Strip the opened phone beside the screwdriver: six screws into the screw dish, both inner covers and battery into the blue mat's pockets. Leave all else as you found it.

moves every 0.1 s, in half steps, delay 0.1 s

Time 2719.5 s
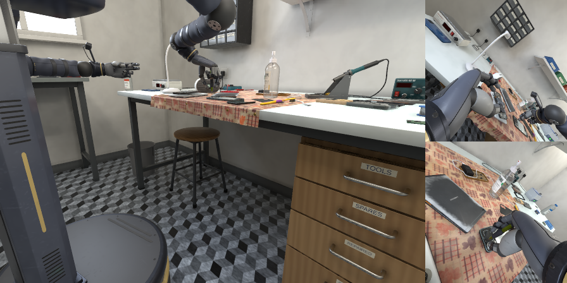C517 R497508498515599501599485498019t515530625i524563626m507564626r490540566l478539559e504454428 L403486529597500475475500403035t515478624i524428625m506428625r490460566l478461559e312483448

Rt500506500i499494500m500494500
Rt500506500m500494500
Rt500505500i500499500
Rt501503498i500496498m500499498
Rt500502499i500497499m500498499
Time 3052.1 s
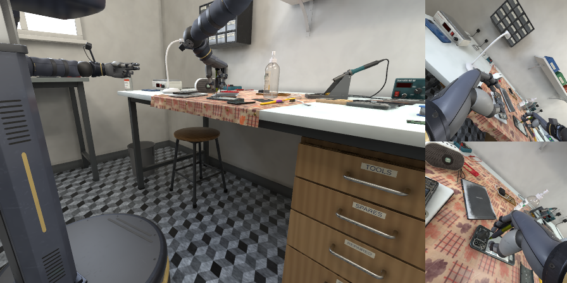C517 R503508491511599511578485561023t515528624i523566625m506566625r490540563l479539558e524438406 L403486529597500475475500403035t515478624i524428625m506428625r490460566l478461559e312483448

R499508502498580499500r500500502
R498508503498572499500r500500502
R498508503497558501500r500500502
R499508502497538501500
hold
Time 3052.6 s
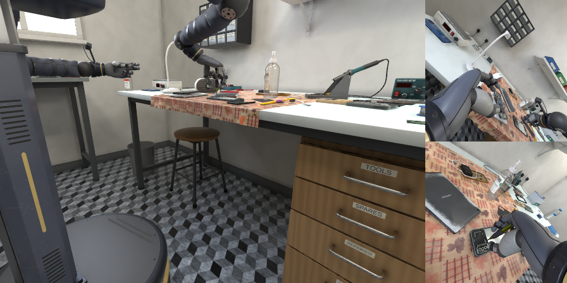C517 R502508492515599502599485503023t515528624i523566625m506566625r490540566l478539560e512447423 L403486529597500476476500403035t515478624i524428625m506428625r490460566l478461559e312483448

R499508497500504500500
R499506497500502500500
hold
hold
hold
hold
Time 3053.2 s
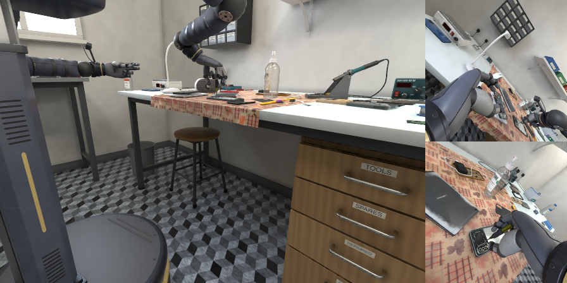C517 R502508492516599501599485498023t515528624i523566625m506566625r490540566l478539560e511449424 L403486529597500475475500403035t515478624i524428625m506428625r490460566l478461559e312483448

hold
R503508499t500504500i500496500m500495500
hold
Ri500496500m500495500
Rt500503500i500496500m500495500
Rt500503500i500496500m500495500
Ri500495500
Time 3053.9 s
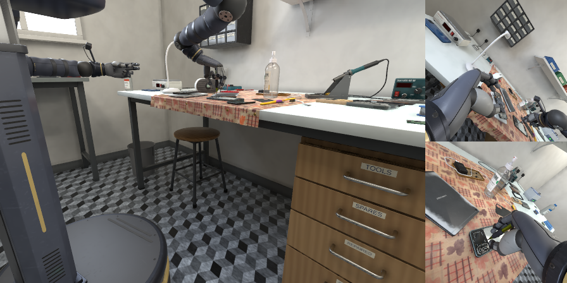C517 R502508492516599501599484498012t515533624i523560625m506559626r490540566l478539560e511448424 L403486529597500475475500403035t515478624i524428625m506428625r490460566l478461559e312483448

Rt500503501i500497500
Rt500503501i500501500
Rt499500500i500498499
R500508500t500506497i499495498m500496498r500500499l500500499
Rt501512495i499491497m500492496r500500497l501500497
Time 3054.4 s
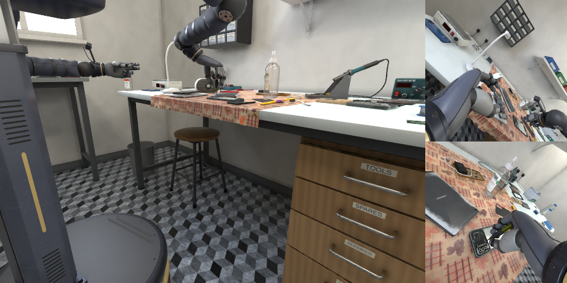C517 R502508492516599501599484498008t515535625i524559625m506557626r490540566l478539560e511448424 L403486529597500475475500403035t515478624i524428625m506428625r490460566l478461559e312483448

Rt502517494i498490497m500491496
Rt502515494r500500497
Rt502515494i498491497r500500497l501500497
Rm499492496
R501512498r500500497
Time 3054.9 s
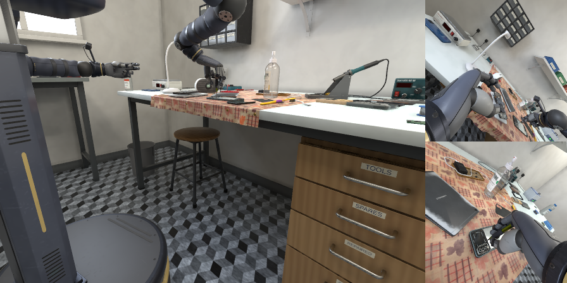C517 R502508492516599501599484498004t515537623i524557625m507555625r490540562l479539556e511449424 L403486529597500475475500403035t515478624i524428625m506428625r490460566l478461559e312483448

R499514497r500501497l500500498
R499516497
Rr500501497l500500498
R501518498
R501518498499498502500
R500518496499494502500i498490497m500494497r500501499l500501499
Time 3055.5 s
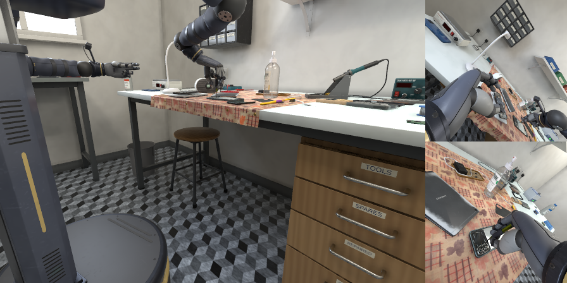C517 R502508492516599502599484498003t515537623i524557625m506554624r490541557l479539552e511449424 L403486529597500475475500403035t515478624i524428625m506428625r490460566l478461559e312483448

R500518496497488501500
R500518496497484501500e510492492
R500518496498482503500i498490496r499501499l500501499e513492487
R502518497498480503500
R500518496497474501500
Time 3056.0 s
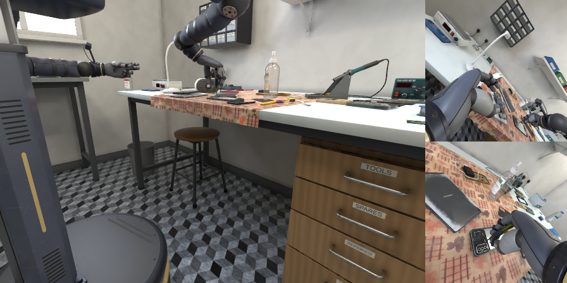C517 R502508491516599504598484511003t516537623i524557626m506554624r490542556l478541551e513447422 L403486529597500475475500403035t515478624i524428625m506428625r490460566l478461559e312483448

R502518494497470501500
R502518494498470503500
R502518494498468503500
R502518494497466501500
R502518494497464501500e518484471
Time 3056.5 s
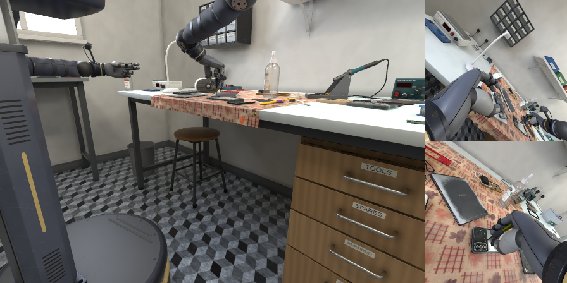C517 R503508491514599508591484538003t516537623i524557625m506554624r490542556l478541551e518444415 L403486529597500475475500403035t515478624i524428625m506428625r490460566l478461559e312483448

R502518494497466501500e518482471
R502518494496466502500
R502518494496466502500
R502518494499466502500
R502518494499464502500
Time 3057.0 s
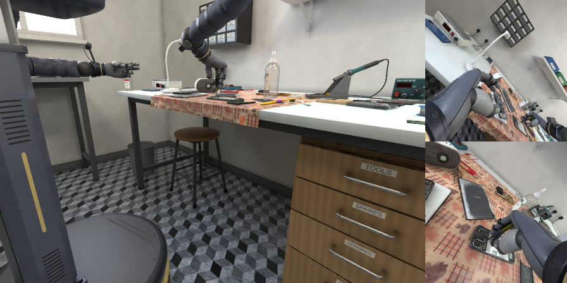C517 R503508491512599512574483565003t516537623i524557626m506554624r490542556l478541551e523439407 L403486529597500475475500403035t515478624i524428625m506428625r490460566l478461559e312483448

R502518494496464502500
R503518495496466502500
R503518495497466501500t501515495i498489495r500501500l500501500e511482476
R503518492497466501500e510480478
R503518495496466502500
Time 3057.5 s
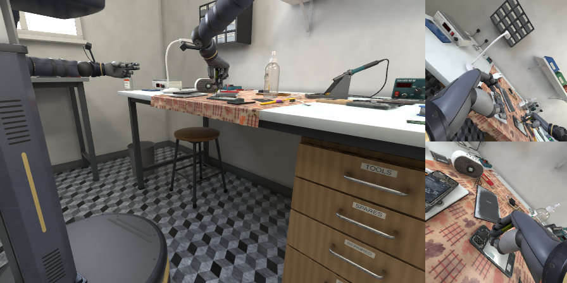C517 R503508491508599515549483586003t517538623i524557625m506553624r490543556l478542551e527434399 L403486529597500475475500403035t515478624i524428625m506428625r490460566l478461559e312483448

R503518495496466502500
R503518495497468501500
R505518496499470502500
R505516496497474501500t498514495i497489496
R502514497497478501500
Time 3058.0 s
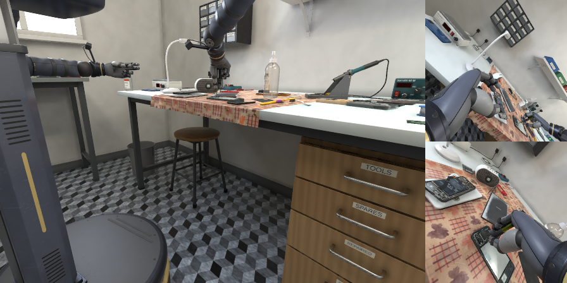C517 R503508491503599516521483596001t518538623i525557625m506552624r490543556l478542551e529429394 L403486529597500475475500403035t515478624i524428625m506428625r490460566l478461559e312483448

R502514497497480501500
R504512498497484501500
R504512498497488501500
R501512498497492501500
Rt497513495m500496498
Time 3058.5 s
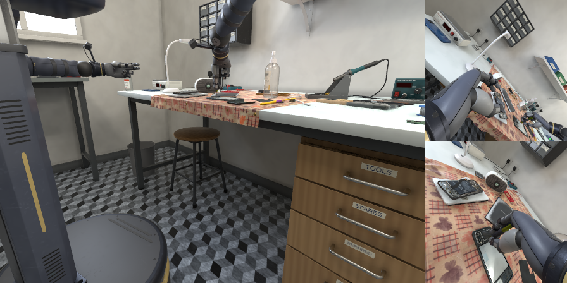C517 R503508491500599516506484599002t518538624i525557625m506553624r490543556l478542551e529425394 L403486529597500475475500403035t515478624i524428625m506428625r490460566l478461559e312483448

hold
hold
hold
hold
hold
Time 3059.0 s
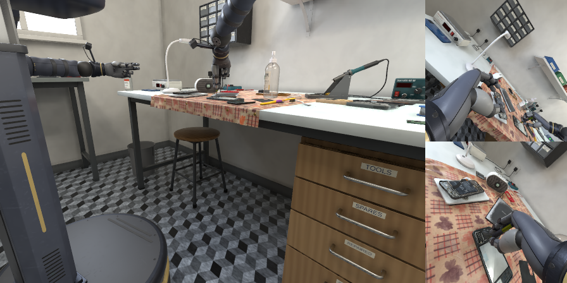C517 R503508491500599516505484599002t517538624i525556625m506553624r490543556l478542551e529425395 L403486529597500475475500403035t515478624i524428625m506428625r490460566l478461559e312483448

hold
hold
hold
R503508499
R503504499
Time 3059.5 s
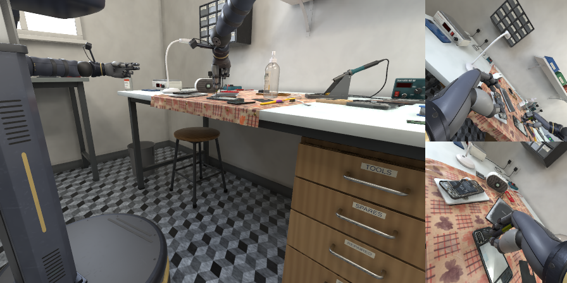C517 R503508491500599516505484599002t517538624i525556625m506553624r490543556l478542551e529425395 L403486529597500475475500403035t515478624i524428625m506428625r490460566l478461559e312483448

R502502501
R502498501500500500500
R500494500
R500492500
R500494500t498512495m499495498
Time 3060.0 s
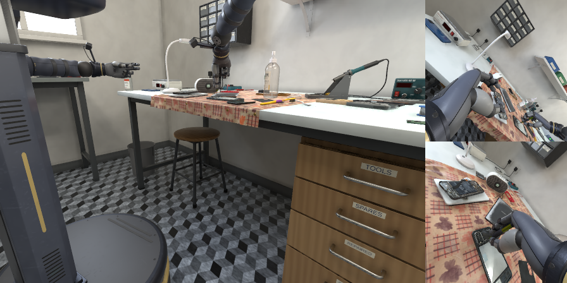C517 R504507491500599515505485599002t516538624i525556625m507554625r490543556l478542551e530424394 L403486529597500475475500403035t515478624i524428625m506428625r490460566l478461559e312483448

hold
hold
hold
Rt501515495i497492498m500493497
hold
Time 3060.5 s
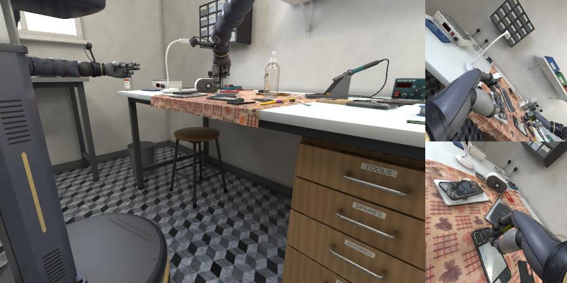C517 R504507491500599515505485599002t515537623i525555625m506553625r490543556l478542551e530424394 L403486529597500475475500403035t515478624i524428625m506428625r490460566l478461559e312483448

hold
Rt500513496m500494497
Rt499510497i499493497m500496498
Rt499508497i499494497m500498498
R500500500500502500500t498504498i499496498m500499499
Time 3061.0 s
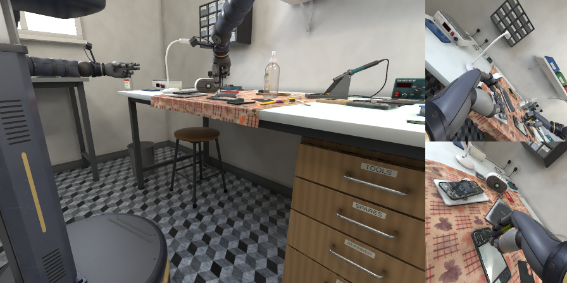C517 R504507491500599515505485599002t516537624i524556626m506553625r490543556l478542551e530424394 L403486529597500475475500403035t515478624i524428625m506428625r490460566l478461559e312483448

R499500502500514500500t498503499r500499501l501499501e499508502
R499500502500528500500t498505498i499495498r500499502l501499502
R497500501500536500500t499511497i498493498m500496498
R497498501500538500500t500514495i498491497m500494497r500501500l501500500
R499500502500536500500t500514495r500501499l500500499
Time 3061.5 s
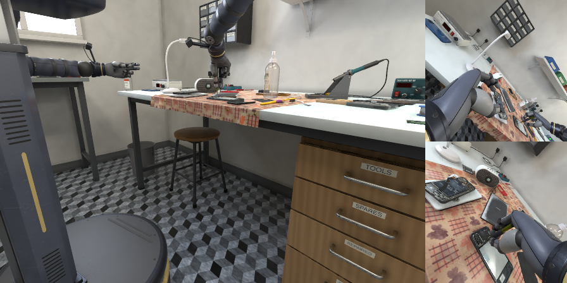C517 R503507491503599515527485595002t516538624i524557626m506553625r490542558l478541553e529427395 L403486529597500475475500403035t515478624i524428625m506428625r490460566l478461559e312483448

R499500502500536500500e493516522
R497500501500536500500t499511496r500500499
R499500502499536497500t499510497i498492497m500495498l500501499
R499500502498536499500t499509497
R499500502500536500500m500496498
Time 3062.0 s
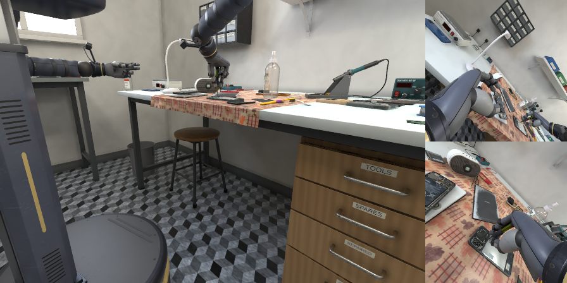C517 R503507491508599513558485580002t516538624i525556626m506553625r490543556l478542551e527433401 L403486529597500475475500403035t515478624i524428625m506428625r490460566l478461559e312483448

R499500502500536500500t499508497i498494498
R496500502498536499500t499507498m500497499e485514538
R498500503498536499500t499506498i498495498
R499500502500534500500m500498499
R499500502501534498500t499506498l501499501
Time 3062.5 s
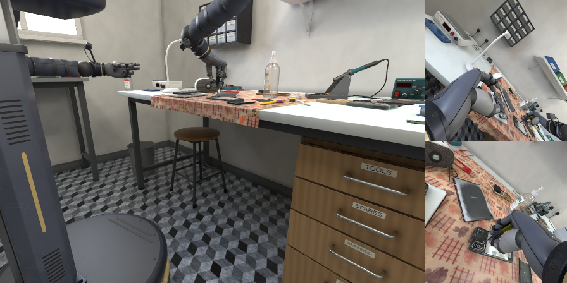C517 R503507492512599509582485556003t516537624i524557626m506553625r490543556l478542551e523438410 L403486529597500475475500403035t515478624i524428625m506428625r490460566l478461559e312483448

R499500502498536499500t499505499r500500501
R499500502498536499500t499506498e478512538
R498500503500536500500t499507498i499494498
R498500503500536500500t499506498
R497500501500534500500
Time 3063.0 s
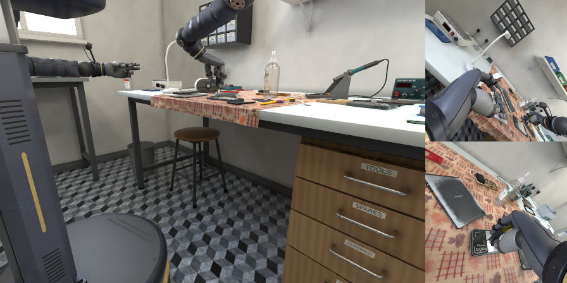C517 R503507492514599504596485524003t516537624i525557626m506553625r490543557l478541552e517442419 L403486529597500475475500403035t515478624i524428625m506428625r490460566l478461559e312483448

R500500500500520500500i498495498
R500500500
Ri498495499
hold
Ri499494498
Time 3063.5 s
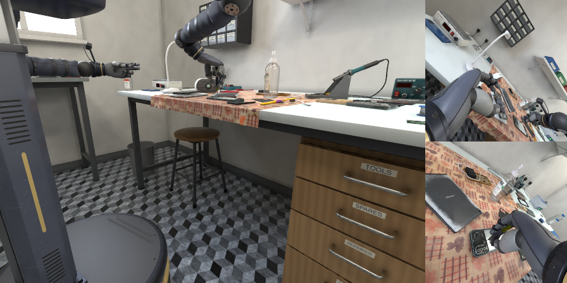C517 R503507492515599502598485512003t516537624i524557626m506554625r490543557l478541552e514445422 L403486529597500475475500403035t515478624i524428625m506428625r490460566l478461559e312483448

hold
Rt498503499i499496498m501499499r500499501l500500501
Rr500499502l501499502
hold
Rt499506498i498495498m500497499
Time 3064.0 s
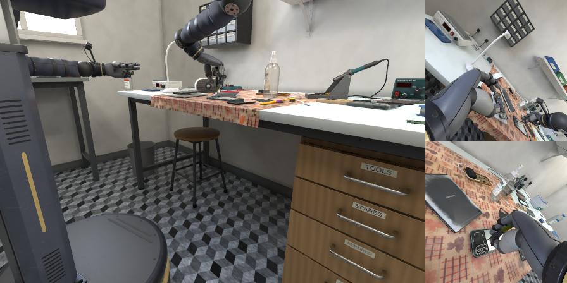C517 R503507492515599502598485513004t515537624i525557626m506554625r490542559l479540553e514445422 L403486529597500475475500403035t515478624i524428625m506428625r490460566l478461559e312483448

Rt499507498i498494498r500500499l500501499
Rt500508498m500496499r500501498
Ri498493498l500501498
R500500500500498500500t500507498i498494498r500501498
R501500498500486500500t499505498i499495498m500498498
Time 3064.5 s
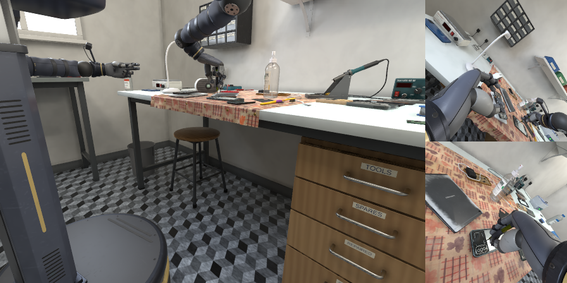C517 R503507492515599502598485513003t515537624i524557626m506554626r490543557l478541552e514445422 L403486529597500475475500403035t515478624i524428625m506428625r490460566l478461559e312483448

R501500498501474498500t499503499m500498499r500500501l500500501
R499500497501468498500i499496499m500499499r500499502e521480478
R499500497500468500500r500499503l501499502
R499500497500468500500t500505499i498495499m500498499
R501500498500466500500
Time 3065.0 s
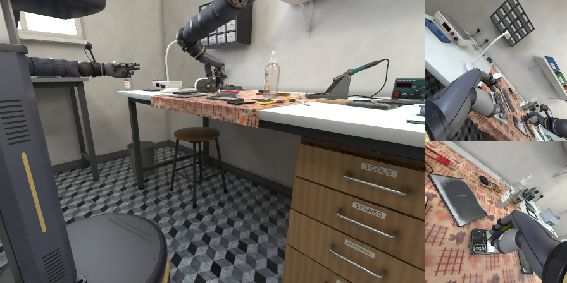C517 R503507492515599506591484537004t515537624i525557626m506554625r490542559l479541553e518441417 L403486529597500475475500403035t515478624i524428625m506428625r490460566l478461559e312483448

R501500498500466500500t500503499i499496499l500500501
R502500497500468500500t500502499m500499500r500500501
R502500497502468501500l500500502
R499500497502466501500t500502500i499497499r500499502
R499500497500466500500t500501500l500499502e516478472
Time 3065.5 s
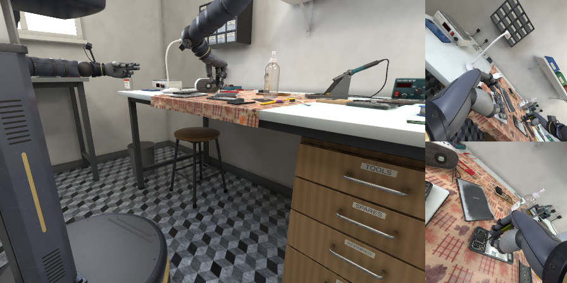C517 R503507491512599511575484564004t515536624i525557626m506554626r490542561l479540555e523438408 L403486529597500475475500403035t515478624i524428625m506428625r490460566l478461559e312483448

R501500498500470500500r500499502
R501502498500478500500m500500499l501499501
R500504500500486500500r500500502l501500501
R500502500
Ri499498499l500500501
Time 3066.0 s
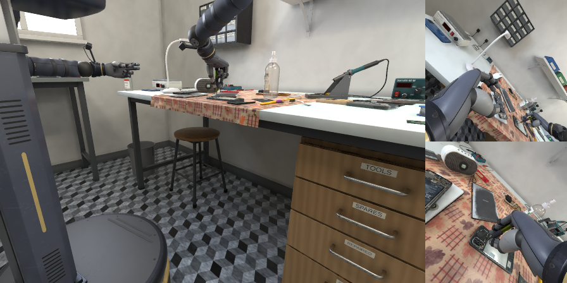C517 R503508491510599513559484579005t515535625i525557626m506554625r490541563l479539557e526434403 L403486529597500475475500403035t515478624i524428625m506428625r490460566l478461559e312483448

hold
hold
Rt500502499i499497499
Rt500504499i499496499m500498500r500500499l500500499
Rt500505498m500498499
Rt501508498i499495498m500497499r500500497l500501498
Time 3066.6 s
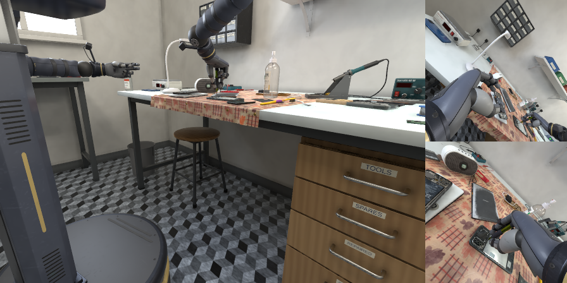C517 R503508491510599513559484579005t515535624i524557626m506554625r490541564l479539558e526434402 L403486529597500475475500403035t515478624i524428625m506428625r490460566l478461559e312483448

Rt501507498l501501498
Rr500500497l501501498
Rl500501498
Rr499501498
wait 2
R502500501
hold
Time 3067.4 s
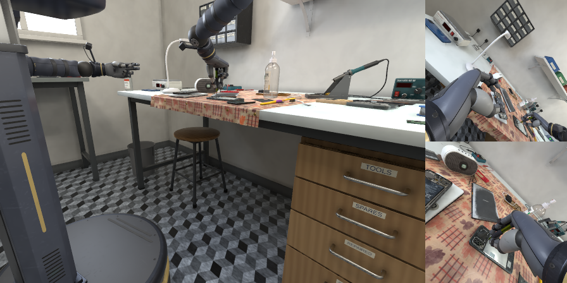C517 R503508491509599513559484579004t516536624i525557626m506554625r490541559l478541554e526434402 L403486529597500475475500403035t515478624i524428625m506428625r490460566l478461559e312483448

hold
R500502500
R500504500
hold
hold
Rt501507498r500501499l501500499
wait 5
R500500500
R500496500
